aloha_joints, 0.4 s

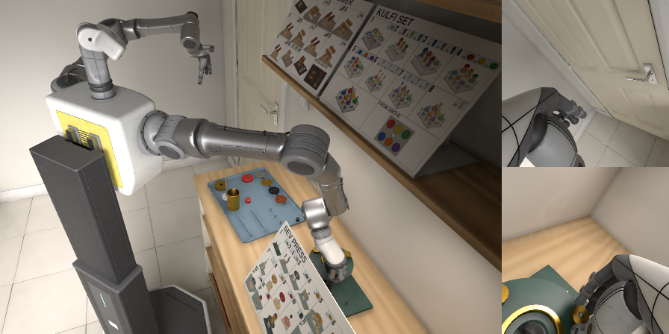R joints 27 103 -86 95 -117 54 -36, 209 -729 118, 1 0 -100, -51 -86 0, 21, tips 15 30 135, 26 68 136, 7 66 136, -11 44 71. L joints 97 47 -71 92 -112 93 -97, 661 82 489, 0 0 -100, -94 -35 0, 104, tips 9 10 133, 25 -112 135, 6 -113 135, -11 -113 131. Torso joints 926. Base. Camera -555 -843 1083, 70 39 -59, 49 -87 1
[1.696, 0.822, -1.238, 1.597, -1.959, 1.624, -1.694, 1.00, 0.009, 0.010, 0.133, 0.025, -0.112, 0.135, 0.006, -0.113, 0.135, -0.011, -0.113, 0.131, 0.467, 1.796, -1.508, 1.664, -2.043, 0.942, -0.621, 0.20, 0.015, 0.030, 0.135, 0.026, 0.068, 0.136, 0.007, 0.066, 0.136, -0.011, 0.044, 0.071, 0.926, 0.000, 0.000, 0.000]

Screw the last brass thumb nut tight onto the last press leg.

[1.696, 0.821, -1.239, 1.599, -1.959, 1.625, -1.692, 1.00, 0.009, 0.010, 0.133, 0.025, -0.112, 0.135, 0.006, -0.113, 0.135, -0.011, -0.113, 0.131, 0.483, 1.688, -1.505, 1.316, -1.401, 1.206, -0.447, 0.02, 0.017, 0.055, 0.127, 0.024, 0.056, 0.131, 0.006, 0.057, 0.131, -0.011, 0.044, 0.067, 0.926, 0.000, 0.000, 0.000]
